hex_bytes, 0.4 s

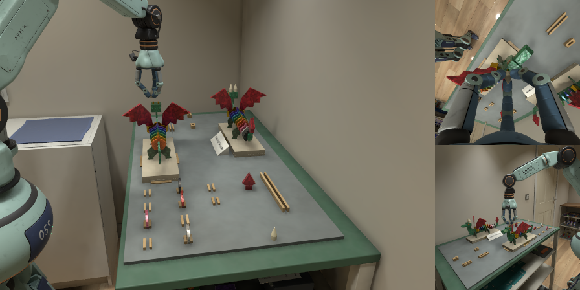R -226 306 1177, 0 100 -1, 94 0 35, 9, tips 0 -12 146, 12 7 146, -9 6 146. Base. Camera 514, 0 39 92, 100 -1 0

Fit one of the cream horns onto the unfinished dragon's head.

7DF81889683D86B7FDFFF800800800800800800800800800800800800
